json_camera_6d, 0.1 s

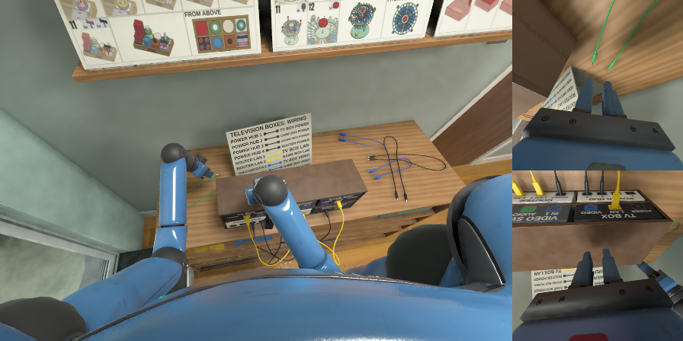R 4 81 709, -14 15 98, -94 29 -18, 21. L -200 8 855, 25 26 93, -76 -55 35, 21. Base. Camera 873, 0 -53 -85
{"right": {"position": [0.004, 0.081, 0.709], "rotation": [0.312, 0.944, -0.102, -0.940, 0.291, -0.179], "gripper": 0.021}, "left": {"position": [-0.200, 0.008, 0.855], "rotation": [-0.600, 0.798, -0.056, -0.759, -0.546, 0.354], "gripper": 0.021}, "base": [0.000, 0.000, 0.000]}

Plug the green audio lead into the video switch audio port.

{"right": {"position": [0.005, 0.082, 0.709], "rotation": [0.312, 0.944, -0.102, -0.940, 0.291, -0.180], "gripper": 0.021}, "left": {"position": [-0.192, 0.022, 0.895], "rotation": [-0.588, 0.809, -0.023, -0.738, -0.525, 0.424], "gripper": 0.021}, "base": [0.000, 0.000, 0.000]}
